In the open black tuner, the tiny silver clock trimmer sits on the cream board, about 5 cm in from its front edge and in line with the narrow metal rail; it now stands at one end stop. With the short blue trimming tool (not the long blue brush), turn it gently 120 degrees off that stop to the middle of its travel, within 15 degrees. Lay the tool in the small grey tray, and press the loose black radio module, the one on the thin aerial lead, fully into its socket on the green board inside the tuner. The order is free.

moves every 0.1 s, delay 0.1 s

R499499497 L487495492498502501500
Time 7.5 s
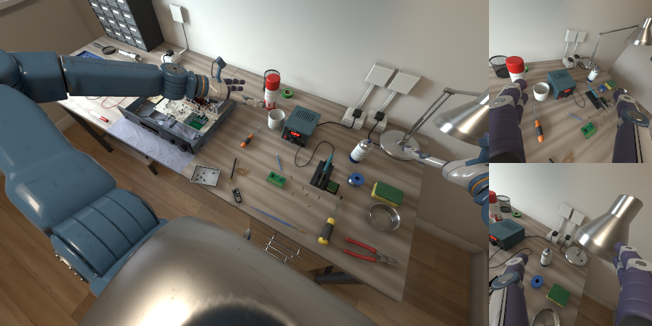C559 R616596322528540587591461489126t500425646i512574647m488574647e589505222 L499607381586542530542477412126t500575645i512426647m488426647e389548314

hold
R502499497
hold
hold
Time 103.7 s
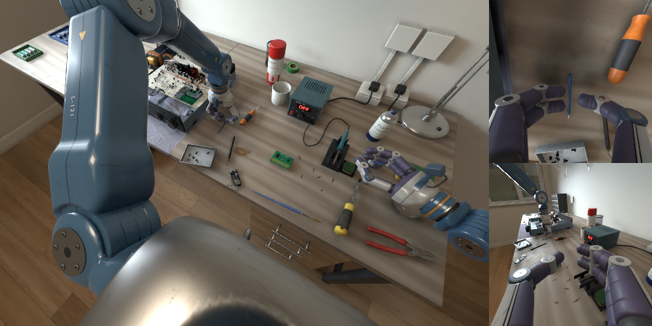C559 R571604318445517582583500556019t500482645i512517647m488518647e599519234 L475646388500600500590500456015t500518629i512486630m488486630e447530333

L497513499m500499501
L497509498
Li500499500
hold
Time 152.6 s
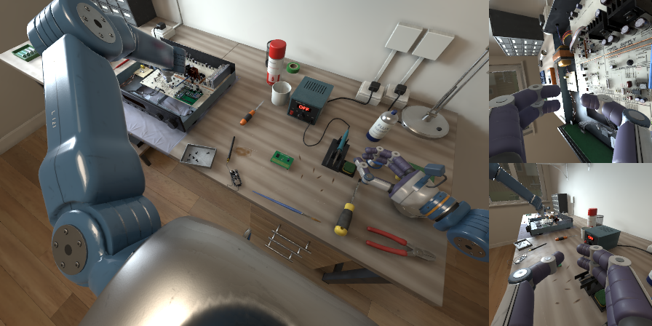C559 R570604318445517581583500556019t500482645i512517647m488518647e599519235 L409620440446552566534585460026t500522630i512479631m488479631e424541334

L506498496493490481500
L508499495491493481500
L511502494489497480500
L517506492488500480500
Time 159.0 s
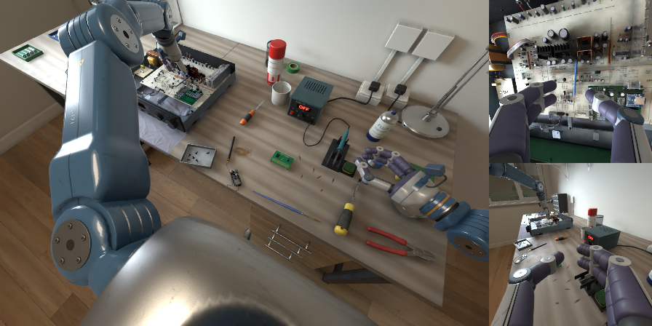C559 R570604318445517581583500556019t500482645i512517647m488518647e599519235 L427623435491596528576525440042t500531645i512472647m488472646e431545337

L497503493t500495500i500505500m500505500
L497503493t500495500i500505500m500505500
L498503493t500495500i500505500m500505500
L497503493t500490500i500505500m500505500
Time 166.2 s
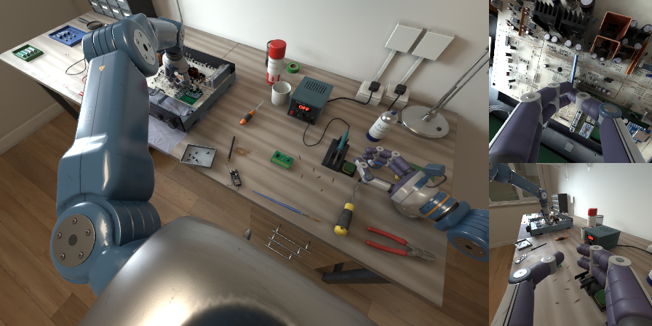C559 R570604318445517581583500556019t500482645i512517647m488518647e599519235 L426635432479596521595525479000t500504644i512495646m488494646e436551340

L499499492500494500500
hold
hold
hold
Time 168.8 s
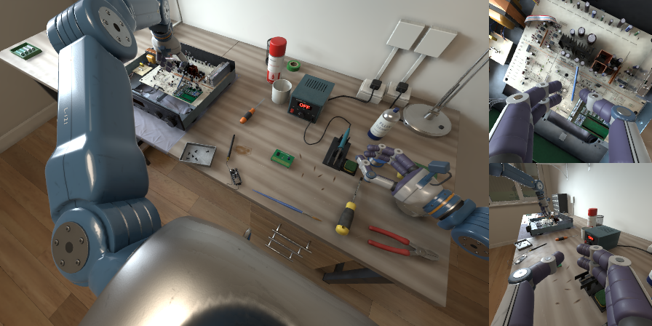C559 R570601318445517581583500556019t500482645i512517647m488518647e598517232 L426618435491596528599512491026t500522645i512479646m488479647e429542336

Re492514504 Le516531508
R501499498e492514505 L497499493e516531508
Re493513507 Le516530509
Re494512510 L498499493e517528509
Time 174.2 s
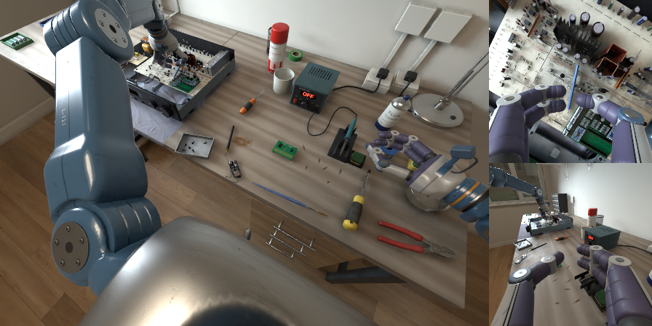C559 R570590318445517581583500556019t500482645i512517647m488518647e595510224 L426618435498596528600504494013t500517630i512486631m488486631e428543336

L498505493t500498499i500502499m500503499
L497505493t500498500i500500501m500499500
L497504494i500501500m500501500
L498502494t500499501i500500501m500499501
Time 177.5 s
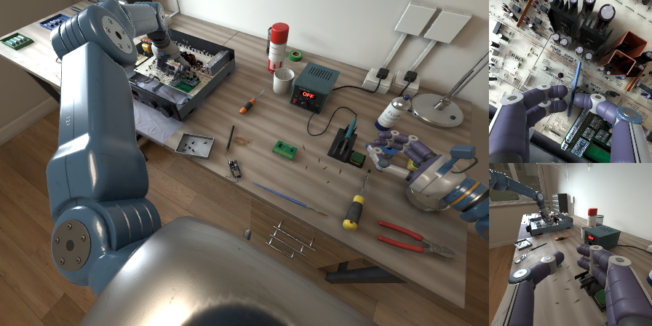C559 R570589318445517581583500556019t500482645i512517647m488518647e595510224 L426624435498596528600504494006t500512630i512490631m488489631e428545337

Lt500495499i500505500m500505500
Lt500496499m500505500
Lt500500499i500499500m500501500
Lt500498498i500501499m500501499
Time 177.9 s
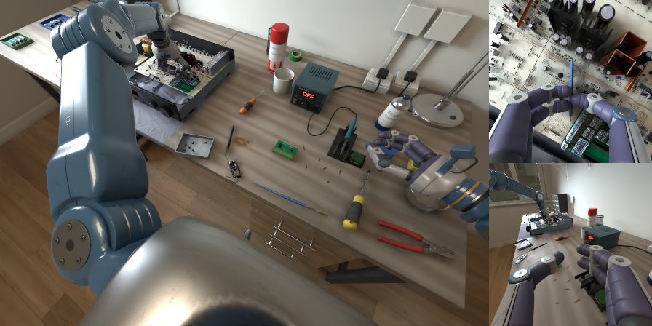C559 R570589318445517581583500556019t500482645i512517647m488518647e595510224 L426624435498596528600504494000t500509631i512494631m488493631e428545337

Lt500497497m500501498
Lt500496498i500503499m500502499
Lt500496497m500503499
Lt500495497
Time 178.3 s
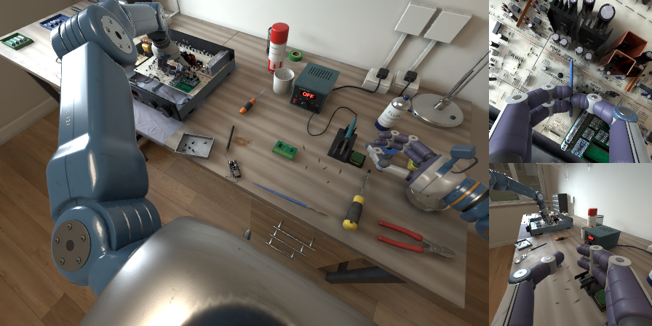C559 R570589318445517581583500556019t500482645i512517647m488518647e595510224 L426624435498596528600504494000t500508629i512495629m488493630e428545337

Lm500504498
hold
hold
L498499493
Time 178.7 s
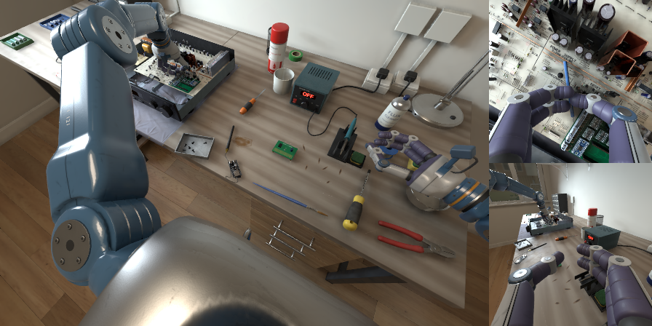C559 R570589318445517581583500556019t500482645i512517647m488518647e595510224 L426624435498596528600504494000t500508629i512496629m488493630e428545337

L498498493
L498497493
L498496493
L498496493i500499501
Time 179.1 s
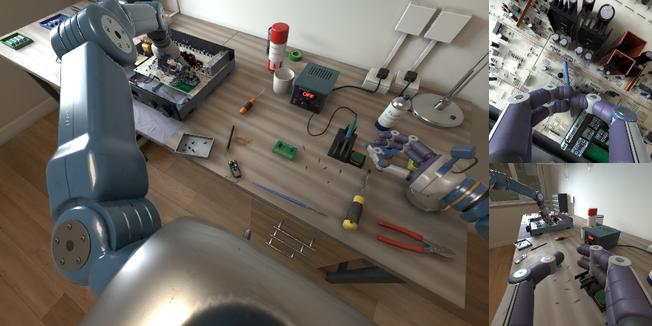C559 R570590318445517581583500556019t500482645i512517647m488518647e595510224 L426624435498596528600504494000t500508629i512496629m488493630e428545337

L498496493t500497498
hold
hold
hold
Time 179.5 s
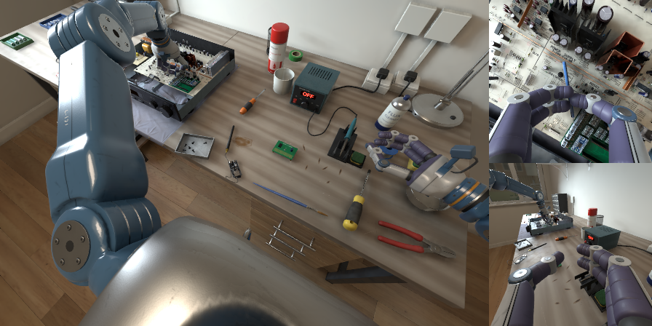C559 R570589318445517581583500556019t500482645i512517647m488518647e595510224 L426623435498596528600503494000t500508629i512496629m488493630e428545337

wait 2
L498497494
L498496495
L499496495
L500496494
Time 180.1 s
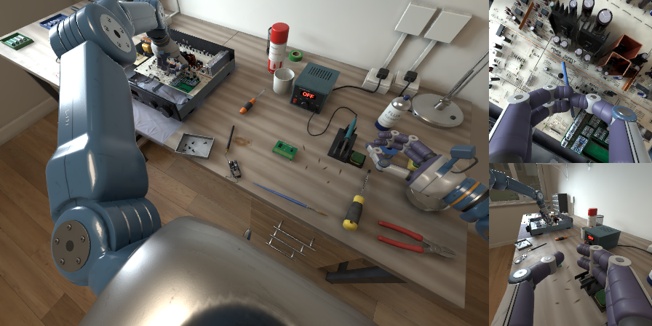C559 R570589318445517581583500556019t500482645i512517647m488518647e595510224 L426623435498596528600503494000t500508629i512496630m488493630e428545337

L500496494
L499496494t500499500m500502499
Li500501500
hold
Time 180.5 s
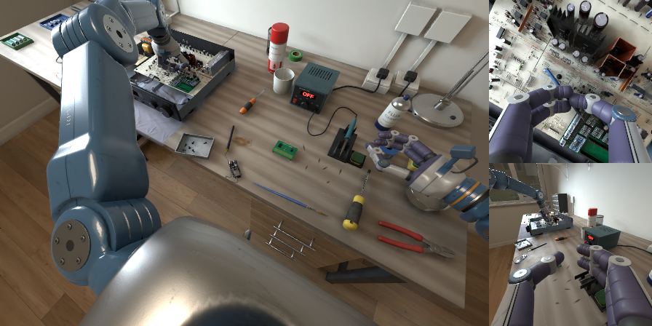C559 R570589318445517581583500556019t500482645i512517647m488518647e595510224 L427622435498596528600504494000t500507629i512495630m488494630e428545337

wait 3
L498498493
hold
L498497493
L497496493
L497496493
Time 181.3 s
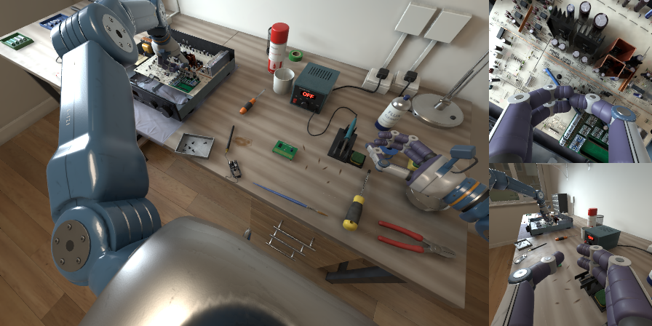C559 R570589318445517581583500556019t500482645i512517647m488518647e595510224 L427622435498596528600503494000t500507629i512496630m488494630e428545337

L497495493
L497495493
L497495493
L498496493
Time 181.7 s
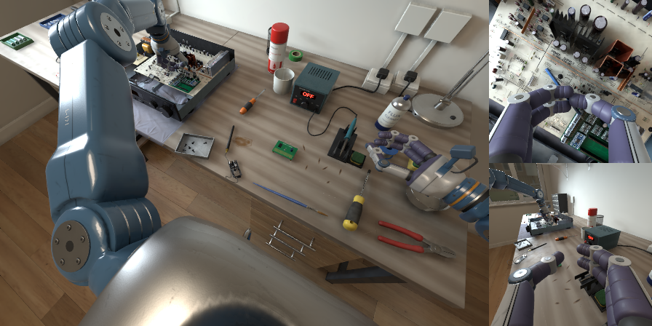C559 R570589318445517581583500556019t500482645i512517647m488518647e595510224 L427621435498596528600503494000t500507629i512496630m488494630e428544337

hold
hold
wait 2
R501497498 L498496493
R501490498e498497518 L498489493e514509508
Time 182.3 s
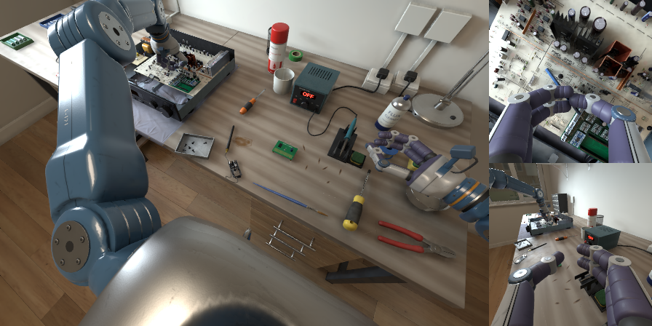C559 R570589318445517581583500556019t500482645i512517647m488518647e595510224 L427620435498596528600503494000t500507629i512496630m488494630e428544337

R500481498e498488518 L498481493e514501509
R500475497e497483518 L497475493e514496509
R500473497e497481516 L497473493e514495508
R501475498e497483518 L498474493e515495509
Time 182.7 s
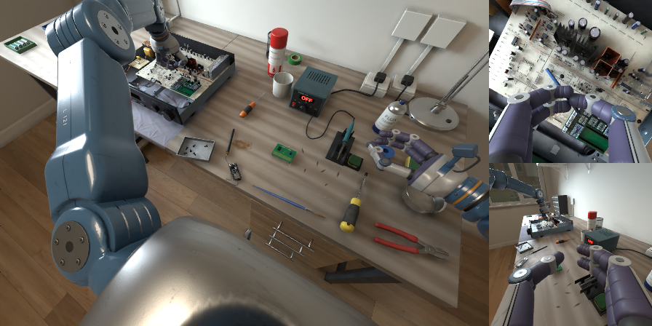C559 R570588318445517581583500556019t500482645i512517647m488518647e595509223 L427619435498596528600503494000t500507629i512496630m488494630e428543336

R501480498e498485521 L498478493e515497509
R501488498e500491524 L498487493e515503510
hold
hold
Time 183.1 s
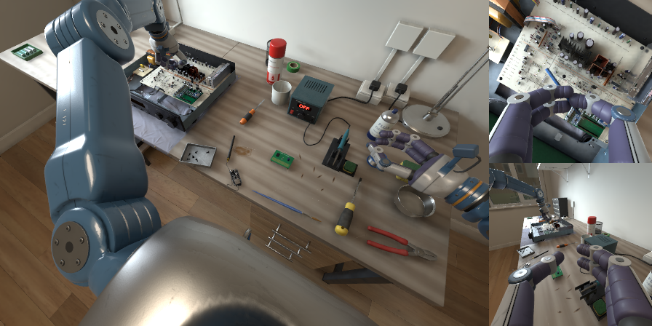C559 R570589318445517581583500556019t500482645i512517647m488518647e595510223 L427619435498596528600503494000t500507629i512496630m488494630e428543336

hold
R500498498
hold
L500498490500501500500
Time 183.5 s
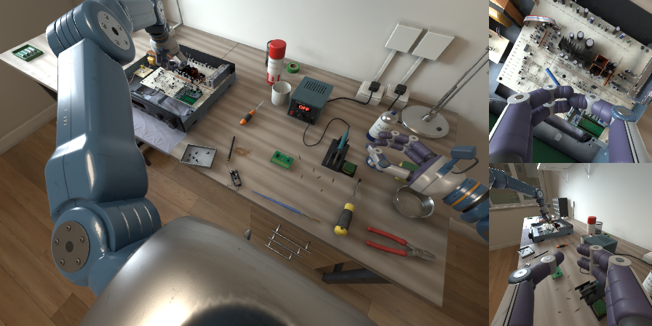C559 R570589318445517581583500556019t500482645i512517647m488518647e595510224 L426620435498596528600503494000t500507629i512496630m488494630e428544336

L505498485500502501500
L512497477500505502500
L520496468499508502500
L524496463498510502500
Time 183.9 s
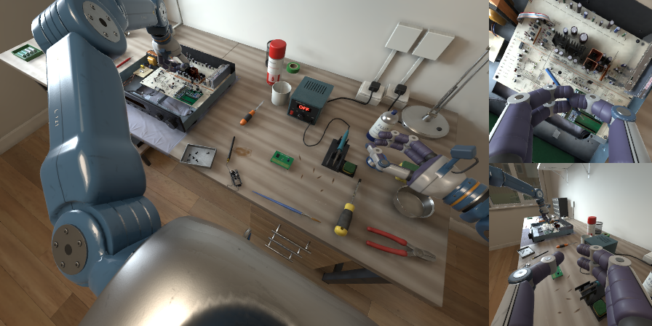C559 R570589318444517581583500556019t500482645i512517647m488518647e595510224 L431620430499596529599505487000t500507629i512496630m488494630e424536332

L526497461498510503500m500503499
L526498462498510504500
L526499463497510504500
L527499463497510504500m500502498
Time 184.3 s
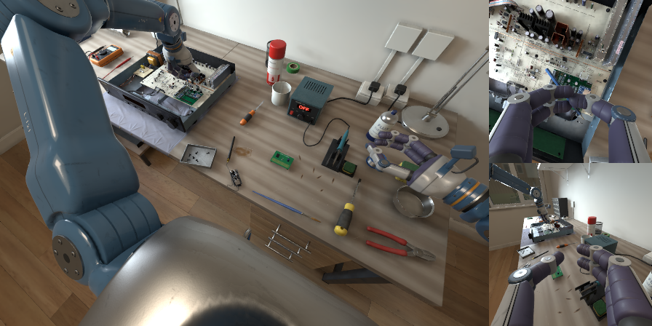C559 R570589318444517581583500556019t500482645i512517647m488518647e595510224 L442619418499596527596508474000t500507629i512496630m488494630e420529327

L527500464497510505500
L526501463498511506500m500503498
L524501463498511506500t500498499i500501499
L522503460498511506500t500499499
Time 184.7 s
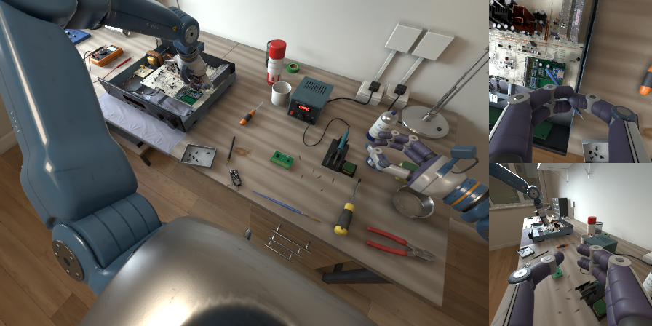C559 R570589318445517581583500556019t500482645i512517647m488518647e595510224 L455619404496597525590515459000t500507629i512496630m488494630e422522323

L518506459498511506500t500498499
L513511459498510506500t500499500
L508516459499509506500
L504519459499509505500m500502498
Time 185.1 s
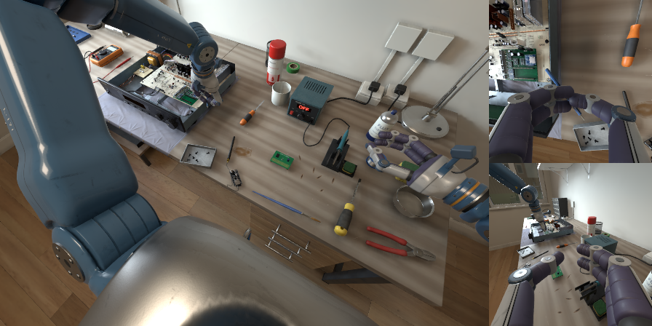C559 R570589318445517581583500556019t500482645i512517647m488518647e595510224 L464622388490596524580522445000t500507629i512496630m488494630e428515319

L500520459499508504500
L495520458499508504500
L490519457499508504500
L485516458499508503500
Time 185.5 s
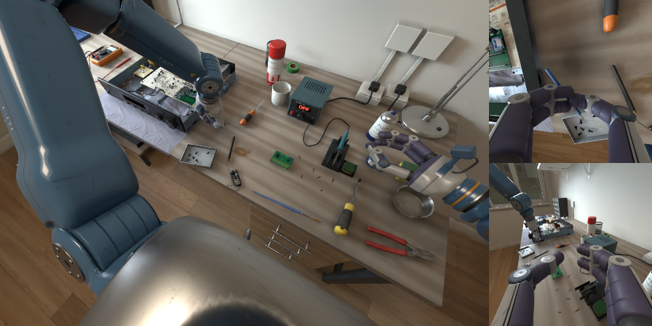C559 R570589318444517581583500556019t500482645i512517647m488518647e595510224 L465631371487596526571527435000t500507629i512496630m488494630e429514318

L481515457499507502500
L480512461499506502500
L480509467500505502500
L483505475500504502500
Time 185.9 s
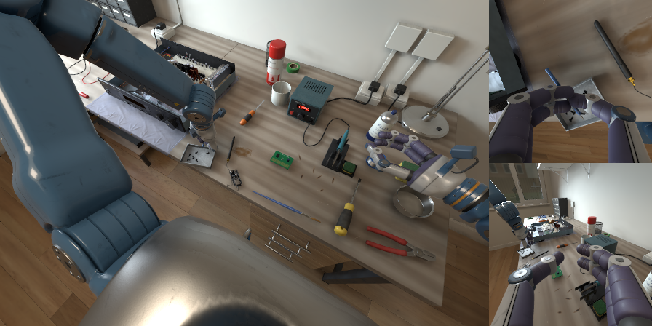C559 R570589318444517581583500556019t500482645i512517647m488518647e595510224 L461637355487595527563529428000t500507629i512496630m488494630e415520318

L486503483499502502500m500503498
L488501489499501502500
hold
hold
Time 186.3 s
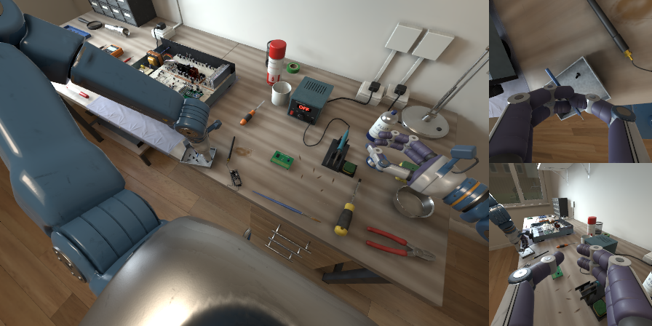C559 R570589318444517581583500556019t500482645i512517647m488518647e595510224 L457639348486595528559530425000t500507629i512496630m488494630e403530318

L493499498
hold
hold
hold
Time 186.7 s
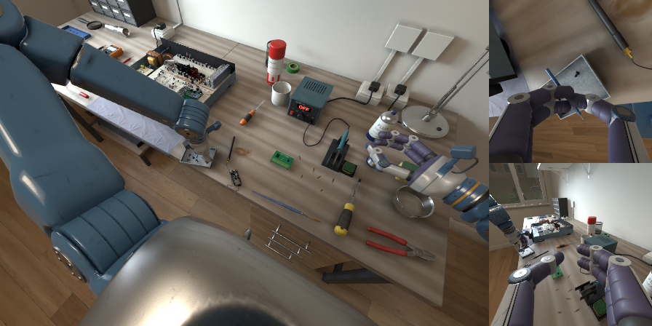C559 R570589318445517581583500556019t500482645i512517647m488518647e595510224 L457639348486595528559531425000t500507629i512496630m488494630e403530318

hold
hold
L492498498
hold
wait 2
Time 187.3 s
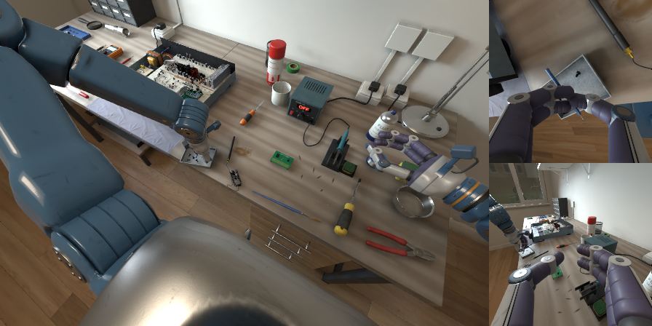C559 R570589318445517581583500556019t500482645i512517647m488518647e595510224 L457639348486595528559531425000t500507629i512496630m488494630e402531318

hold
L493502496
L493505495
L492507494
L492508494
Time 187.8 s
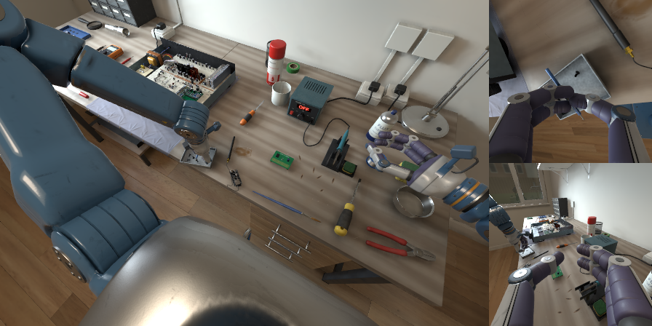C559 R570589318445517581583500556019t500482645i512517647m488518647e595510224 L457640348486595528559531425000t500507629i512496630m488494630e403531318

L493508495
L493507496
L494506497
L493505497
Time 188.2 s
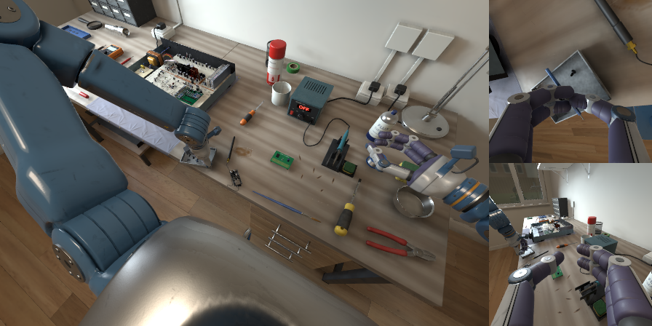C559 R570589318445517581583500556019t500482645i512517647m488518647e595510224 L457644347486595528559531425000t500507629i512496630m488494630e405531320

L493503498
L494502498
hold
L494499497
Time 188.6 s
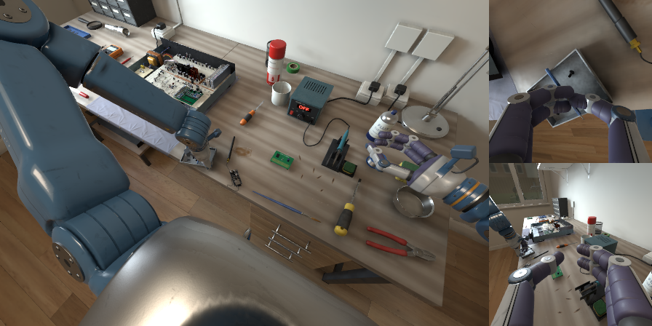C559 R570589318445517581583500556019t500482645i512517647m488518647e595510224 L457646347486595528559531425000t500507629i512496630m488494630e408531322

hold
hold
hold
hold
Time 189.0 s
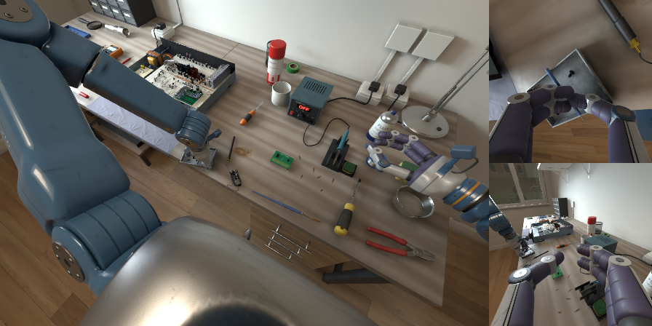C559 R570589318445517581583500556019t500482645i512517647m488518647e595510224 L456646346486595528559530425000t500507629i512496630m488494630e407531322

L494500498
L494501498
hold
hold
hold
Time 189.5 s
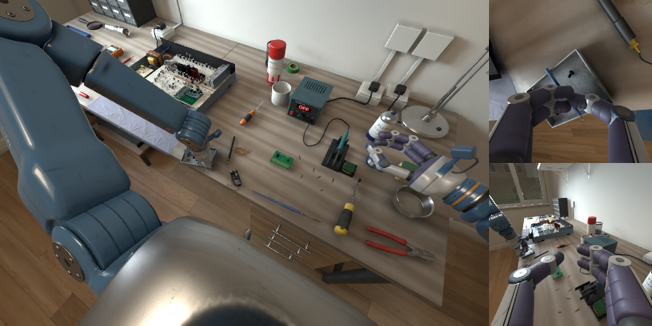C559 R570589318445517581583500556019t500482645i512517647m488518647e595510224 L457647347486595527559530425000t500506629i512496629m488494630e408531322

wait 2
L493500498m500502499
L493499498m500501500
Lt500502500i500498500m500498500
Lt500505500i500495500m500496500
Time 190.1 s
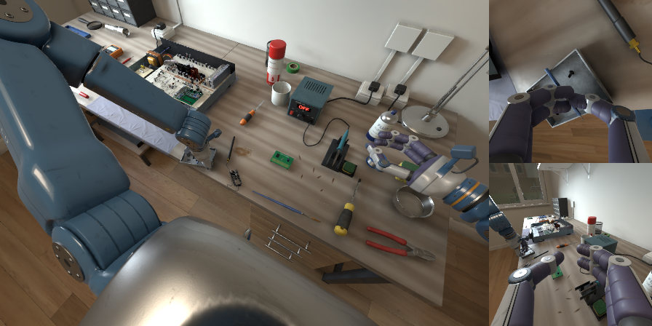C559 R570589318445517581583500556019t500482645i512517647m488518647e595510224 L456646346486595527559530425000t500506629i512496629m488494630e407531322

Lt500507500i500492500m500493500
Lt500508501i500493501m500493501
L494497498t500507501m500496501
L494494498t500502501m500499501
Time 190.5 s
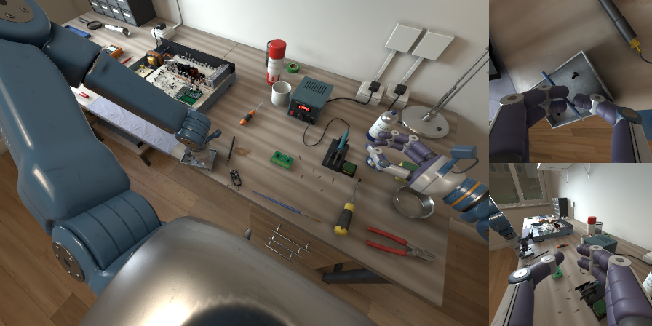C559 R570589318445517581583500556019t500482645i512517647m488518647e595510224 L456647346486595527559530425009t500514629i512489630m488487630e407531322

L494491498t500499500
L493489498
L494484500499495499500
L494482501498490498500
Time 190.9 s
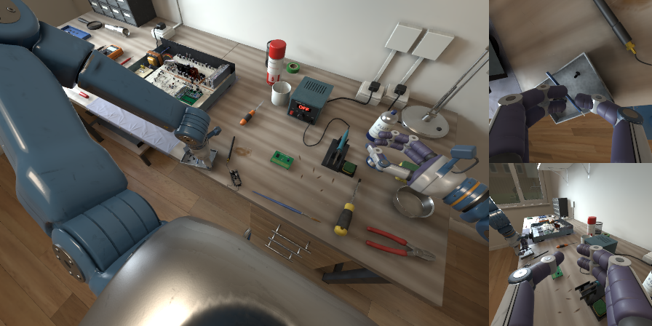C559 R570589318444517581583500556019t500482645i512517647m488518647e595510224 L457643347486595527559530425010t500514629i512488630m488487631e405531320

L495484502497486497500
L495489502496484496500t500502500i500497500m500498500
L495492503496482496500
L494494502495482496500t500504500i500495500m500496500
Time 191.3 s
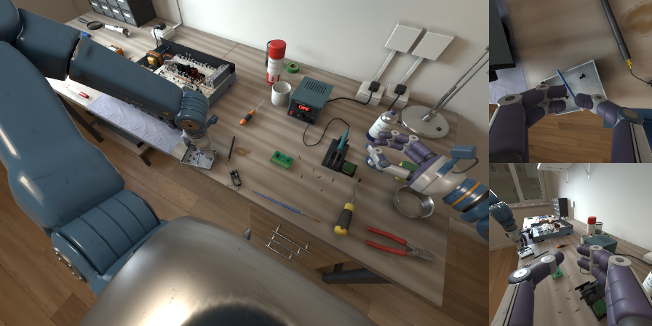C559 R570589318444517581583500556019t500482645i512517647m488518647e595510224 L457638348486597520575524438011t500515629i512487630m488486631e404528317

L494494503495482496500
L495495502496482496500t500504500i500496500m500496500
L495496502496482496500
L494497502495483496500t500503500i500497500m500497500
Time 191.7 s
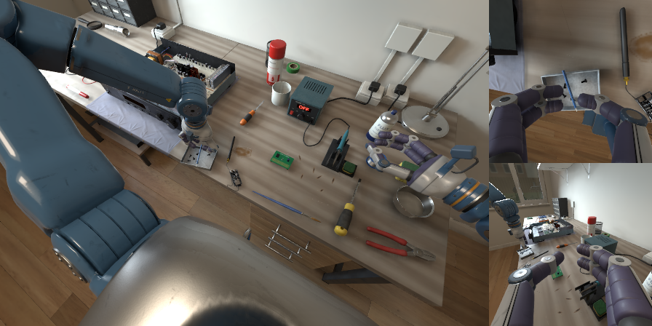C559 R570589318445517581583500556019t500482645i512517647m488518647e595510224 L458636350488599511590516459020t500519629i512482630m488482631e405526316

L494497502496485497500
L494498502497488498500t500502500i500498500m500498499
L494498500498492498500m500498499
L495499498498495499500m500499500
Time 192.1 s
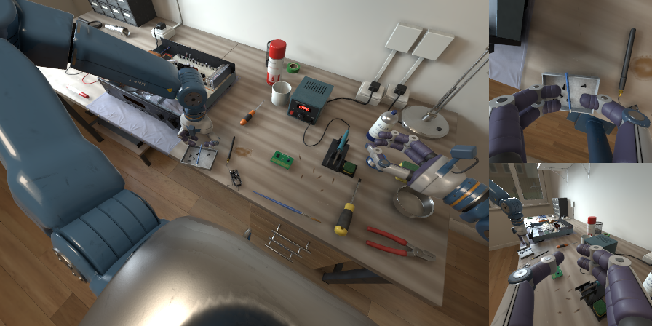C559 R570589318445517581583500556019t500482645i512517647m488518647e595510224 L458635353490599504597510477025t500521629i512480630m488480630e405526317

L494499497499497500500
hold
hold
hold
Lt500502503i500498503m500498503
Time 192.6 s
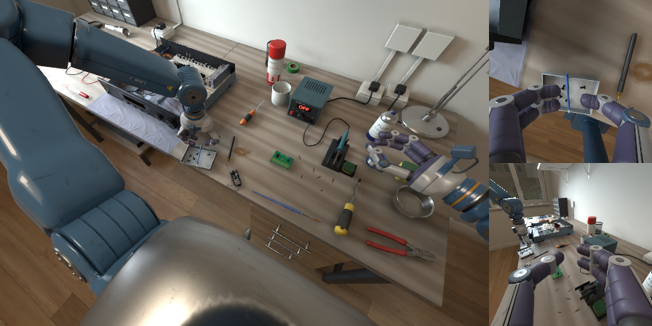C559 R570589318445517581583500556019t500482645i512517647m488518647e595510224 L458635353491600503598509480026t500522629i512479630m488479631e405527317

Lt500513512i500487511m500487511
Lt500532518i500468517m500468517
Lt500542513i500460513m500460513
Lt500537504i500465505m500466505
Lt500523498m500479499
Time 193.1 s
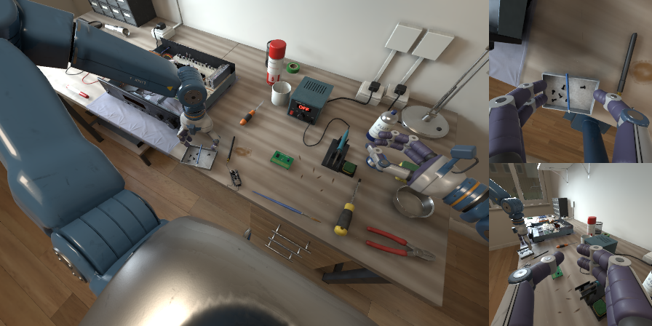C559 R570589318445517581583500556019t500482645i512517647m488518647e595510224 L458635353491600503598509480098t500559648i512443648m488443648e405527317

Lt500511498i500488498m500488498
hold
hold
hold
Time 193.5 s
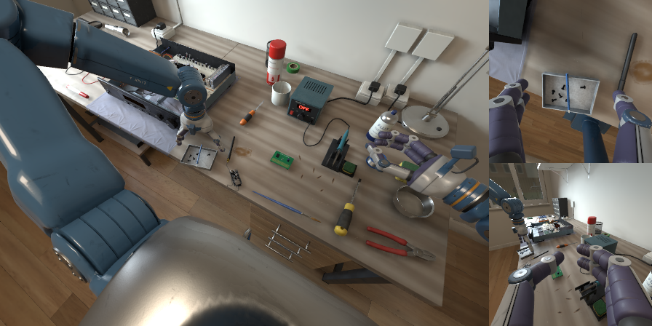C559 R570589318445517581583500556019t500482645i512517647m488518647e595510224 L458635353491600503598509480126t500575645i512427647m488427647e405527317

Lt500488500i500512500m500512500
hold
Lt500489500i500511500m500511500
Lt500493499i500511499m500510499
Lt500494500i500511500m500511500
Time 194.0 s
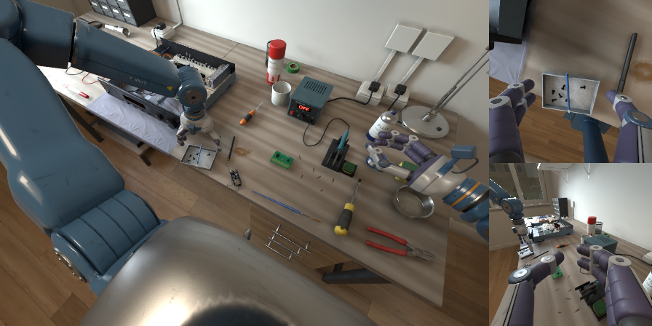C559 R570589318445517581583500556019t500482645i512517647m488518647e595510224 L458635353491600503598509480105t500562646i512440647m488440647e405527317

Lt500494500i500512500m500511500
Lt500494500i500506500m500510500
Lt500493500i500505500m500505500
Lt500492500i500504500m500504500
